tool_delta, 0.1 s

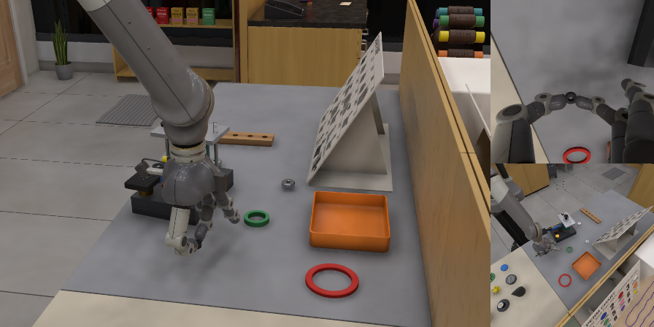R -97 582 912, 2 100 5, 38 -5 92, 14, tips 0 -22 158, 30 96 176, 0 15 160, -30 103 173. Base. Camera 625, -1 42 91, 100 2 0

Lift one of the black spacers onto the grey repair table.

R501495507500500500486t500504498i500500500m500494497r500506496 B500500500
